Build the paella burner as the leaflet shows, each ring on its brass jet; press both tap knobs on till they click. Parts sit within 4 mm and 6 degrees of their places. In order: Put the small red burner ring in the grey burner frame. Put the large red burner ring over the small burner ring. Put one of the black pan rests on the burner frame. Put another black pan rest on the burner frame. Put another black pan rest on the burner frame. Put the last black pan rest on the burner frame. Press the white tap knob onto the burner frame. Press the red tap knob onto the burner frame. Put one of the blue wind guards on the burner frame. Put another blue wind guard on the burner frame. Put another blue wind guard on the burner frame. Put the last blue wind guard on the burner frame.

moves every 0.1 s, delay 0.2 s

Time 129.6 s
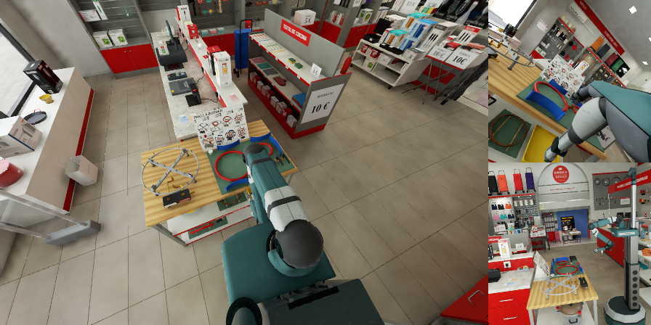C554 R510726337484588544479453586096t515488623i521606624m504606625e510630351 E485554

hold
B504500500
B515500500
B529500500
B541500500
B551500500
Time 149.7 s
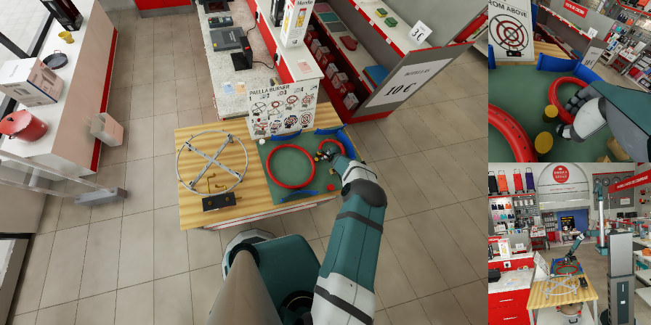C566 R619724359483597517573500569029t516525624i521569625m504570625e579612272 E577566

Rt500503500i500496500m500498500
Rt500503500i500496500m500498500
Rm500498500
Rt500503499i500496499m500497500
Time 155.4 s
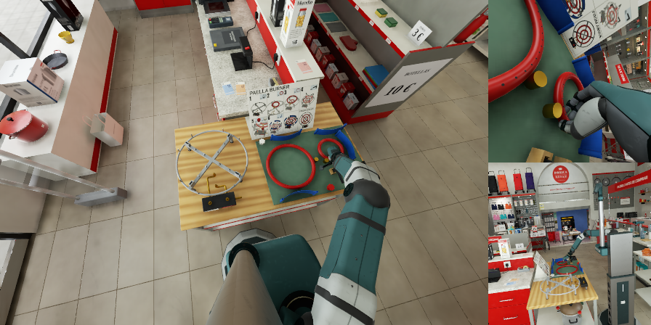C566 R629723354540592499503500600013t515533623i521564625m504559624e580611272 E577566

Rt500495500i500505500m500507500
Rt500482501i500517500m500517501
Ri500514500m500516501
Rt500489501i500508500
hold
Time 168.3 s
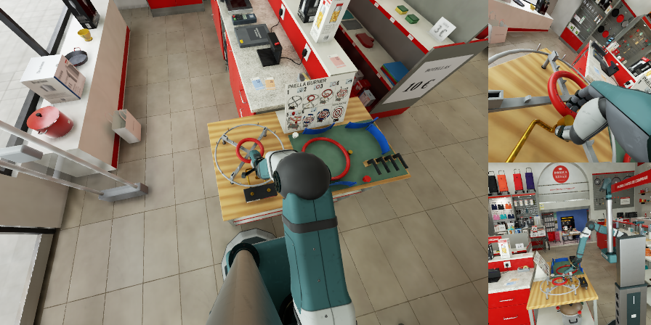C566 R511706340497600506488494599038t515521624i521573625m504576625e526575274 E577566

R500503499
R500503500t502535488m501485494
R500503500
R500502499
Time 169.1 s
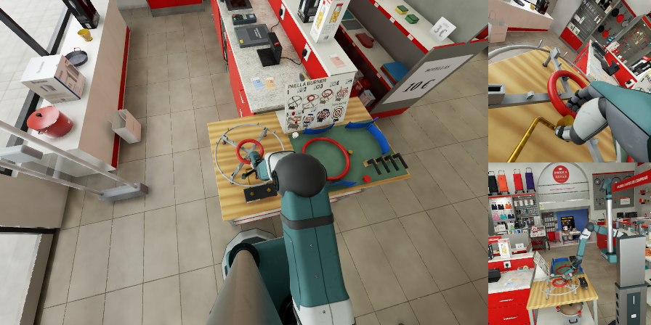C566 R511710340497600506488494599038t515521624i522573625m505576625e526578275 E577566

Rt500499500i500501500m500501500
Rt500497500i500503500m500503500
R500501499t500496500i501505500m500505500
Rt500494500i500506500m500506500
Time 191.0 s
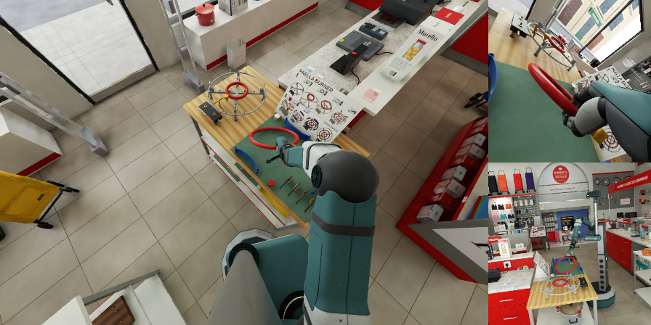C566 R545693353505599512501488599000t515546618i520554622m504554621e543570272 E577566

R500491502501500500500t504516492i500485494m500496499
R500496501t503510496i500489497m500498500
Rt502504499i500494498m500500501
Rt501501500i501496499m500501501
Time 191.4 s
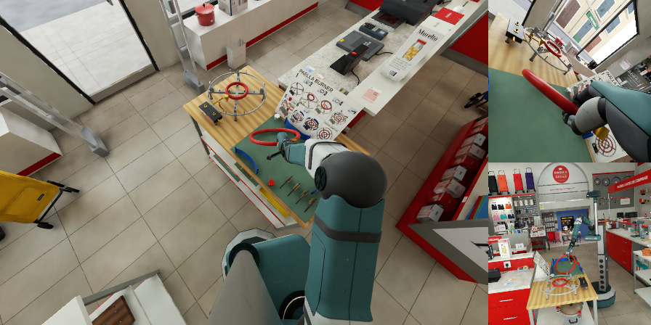C566 R545687355505599514501486599000t515547619i520555623m504553622e542566270 E577566

R500498500t501503500i500495499
R499492507502500500500t502514494i500488496m500496499
R497485515504500500500t504525487i499481492m500493497
R495479522504500500500t504525486i499482491
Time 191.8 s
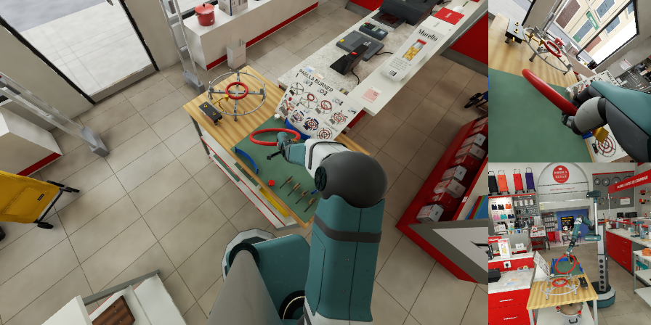C566 R544686357505599515501485599000t515545621i521554624m504553623e542566270 E577566

R495476527504499500500t504525486i498481491m501493497
R495476530504499501500
R494477531503500501500i500480490
R494479533503500501500t505523487m500493496
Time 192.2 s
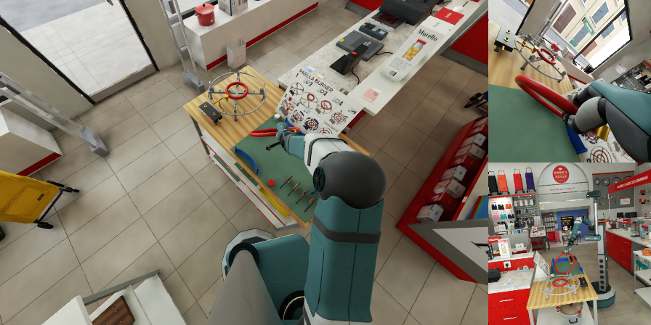C566 R543677368504598521500479598000t515548620i521554624m505551623e541566269 E577566

R494480533503499501500
R493482534503499500500
R493485535503499501500
R493487536
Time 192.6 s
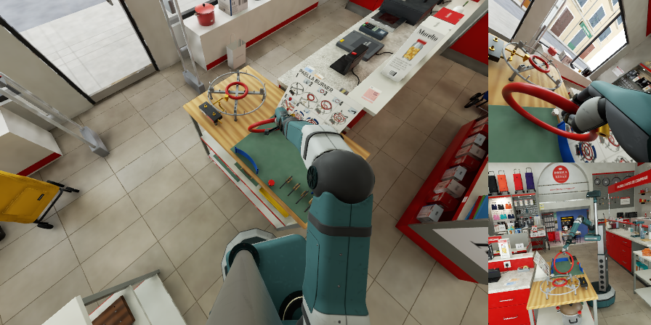C566 R540670381503597523500477597000t515549620i521554624m504550622e540569271 E577566

R493487535
R494480529502499500500
R498472519502500500500
R510472502502502501500
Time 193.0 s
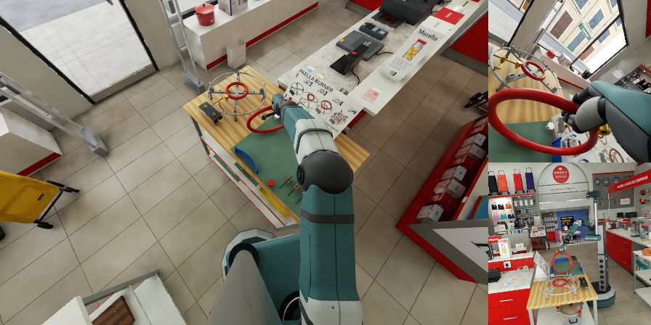C566 R537665397502597524499476597000t515549620i521554624m504551622e539580276 E577566

R523477488502504501500
R530482481501505500500m501493496
R532486479500505500500
R532489478500505500500
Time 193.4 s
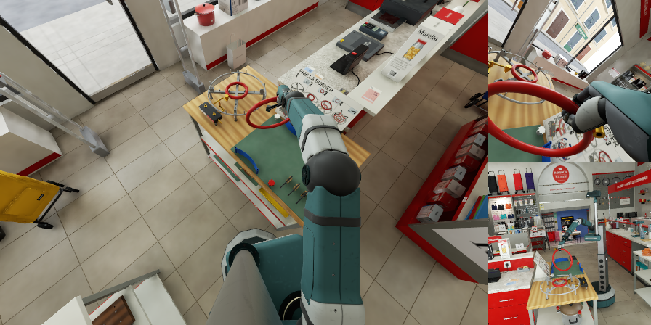C566 R543655397502596526503473596000t515549620i521554624m504551622e541577275 E577566

R531489477500505500500t505523487m500492496
R531489476500505501500
R531489475500506501500i498480491m499493497
R530489475500505501500
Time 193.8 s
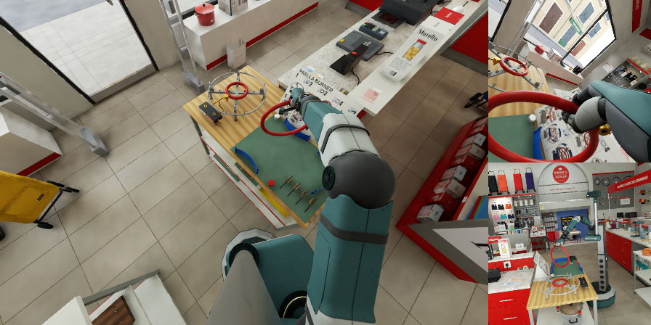C566 R557650387504596526511473596000t515548620i521554624m505550622e546566269 E577566

R529488474499505500500
R528488473499505500500m501493496
R529489472500506500500
R528489472500506501500
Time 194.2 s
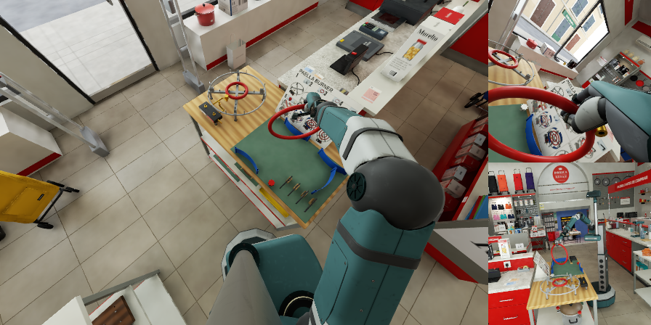C566 R570646377505596526519474595000t515549620i523553624m503550623e550558262 E577566

R527488472500506501500
R526488470500505500500
R525488470500505500500
R524488470500506501500
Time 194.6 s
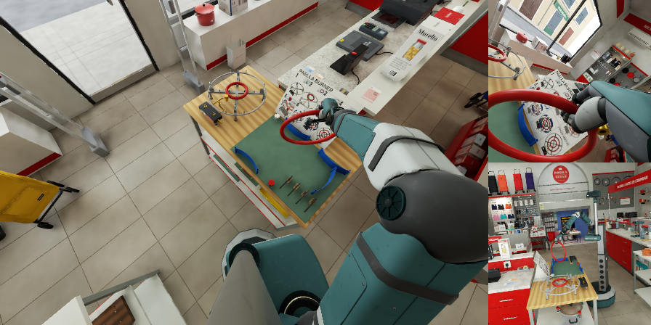C566 R581642365507596526527473592000t515549620i523553624m504550622e553550254 E577566

R524488469500506501500m501493496
R523488468499505500500
R522488467499505500500
R520488466500506501500
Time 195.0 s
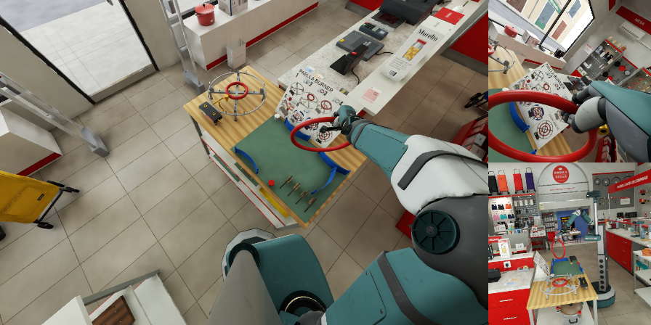C566 R592638351508596526536473590000t516549620i523553624m505550622e555543245 E577566

R519488466500506501500
R519488466500506500500
R518488467500506500500t505523487
R514490472500505501500
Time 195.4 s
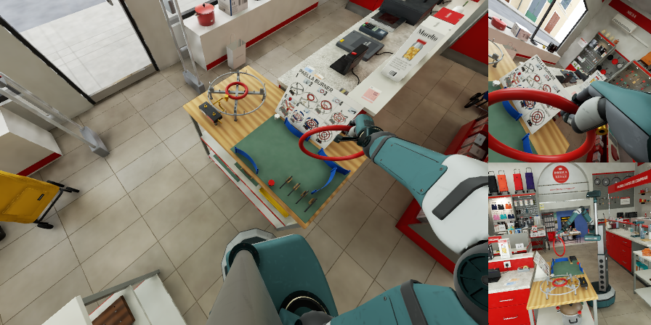C566 R600633337510596525544473586000t516549620i523554625m506550622e555538235 E577566

R510492480500504501500
R506495489i496480490
hold
hold
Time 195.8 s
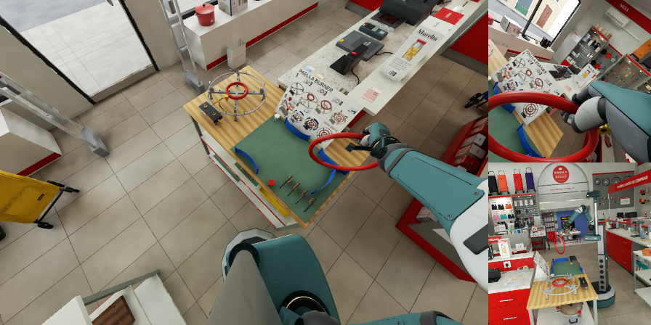C566 R605630327511596524550473583000t516549620i523554625m506549622e554534228 E577566

Ri496480490
hold
B500500495
B500500487
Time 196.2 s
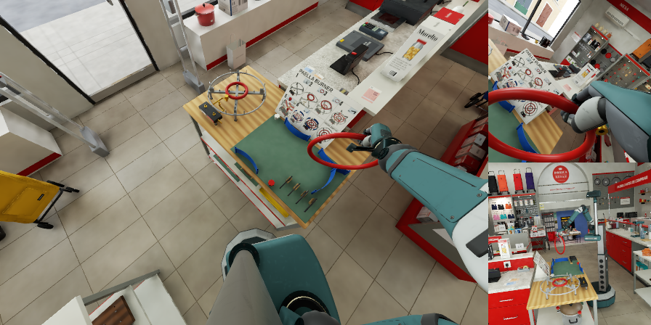C566 R606630327511596524550474583000t516549620i522554625m506549622e554534227 E577566

B500500477
R501498499500500500500 B500500467
Rm499493496 B500500459
B500500451
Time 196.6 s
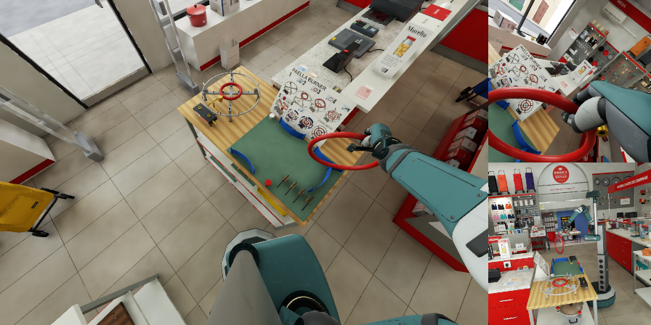C566 R606630327511596524550474583000t516549620i522554625m506549622e554534227 E577566

R500498498m500492496 B500500444
Rm501492495 B500500437
B500500432
R500498499 B500500427
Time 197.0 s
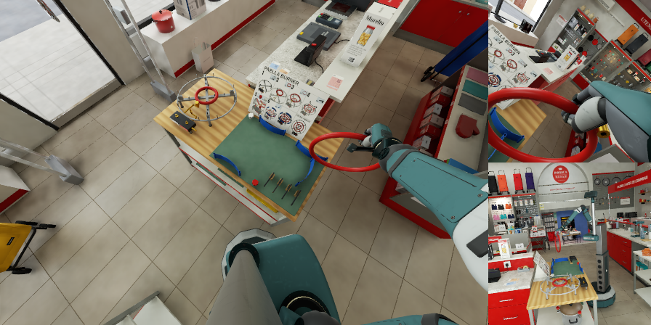C566 R606630326511597524550474583000t515549620i521554625m504548622e554534227 E577566

B500500424
B500500421
B500500419
B500500419
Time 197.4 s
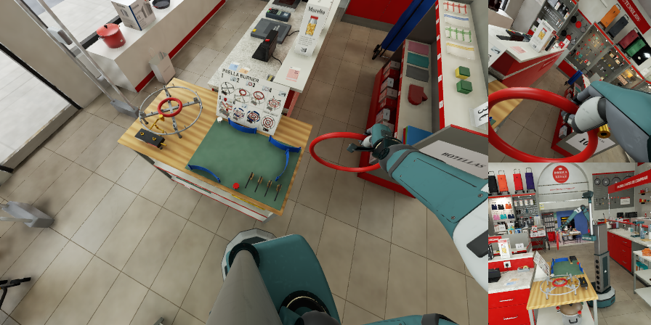C566 R606630326511597524550474583000t515549620i521554625m503548621e553534228 E577566

B500500421
R500498499 B500500422
B500500426
B500500430
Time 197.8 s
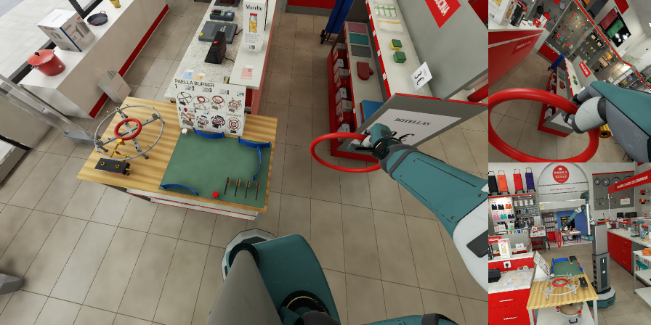C566 R606630326511597524550474583000t515549620i521554625m503548621e553534228 E577566

B500500436
B500500441
R499498499 B500500449
B500500456
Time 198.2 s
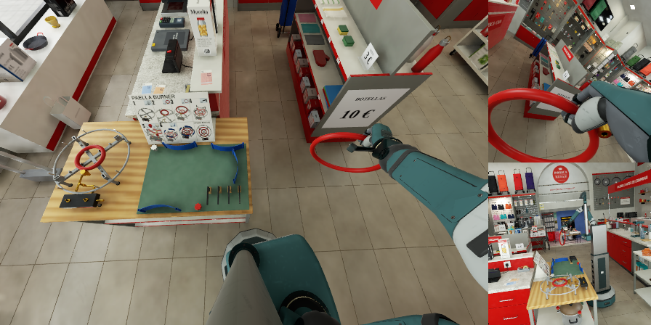C566 R606630326511597524550474583000t515549620i521554625m503548621e554534228 E577566

B500500465
R499498500 B500500473
B500500483
R499498500 B500500492
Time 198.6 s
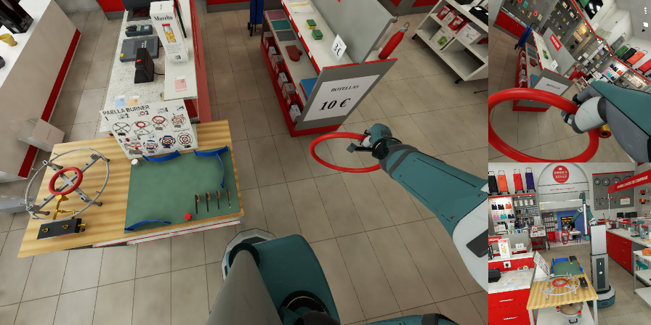C566 R606630326511597524550474583000t515549620i521554625m503548621e554534227 E577566

B499500499
B496500501
B492500501
B488500500
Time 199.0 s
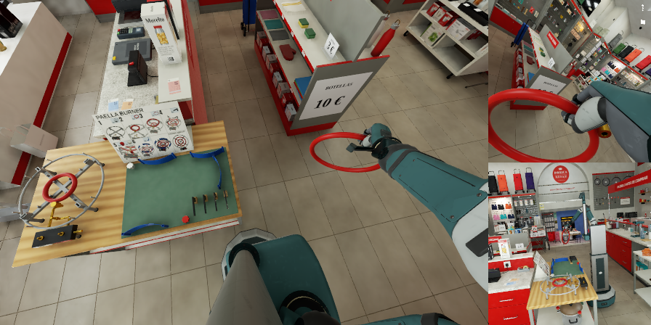C566 R606630327511597524550474583000t515549620i521554625m503548621e554534227 E577566

Rt505523487 B484500500
B481500500
Ri498479489 B477500500
B474500500
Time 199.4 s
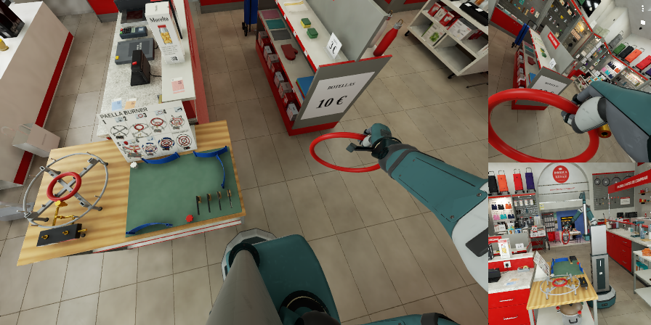C566 R606630327511597524550474583000t515549620i521554625m503548621e554534227 E577566

Rm502492495 B470500500
B467500500
Ri498480490 B463500500
B460500500
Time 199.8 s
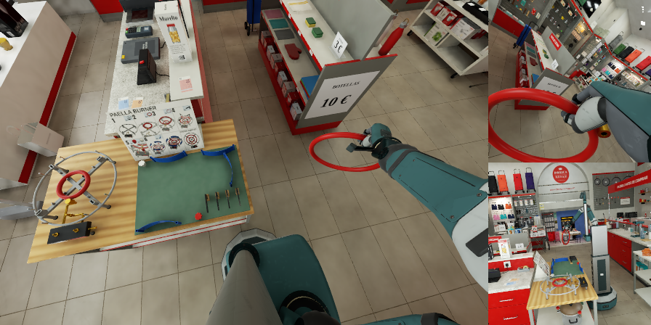C566 R605630327511597524550474583000t515549620i522553624m503548621e556534227 E577566

B457500500
B455500500
B452500500
Rm502492495 B448500499
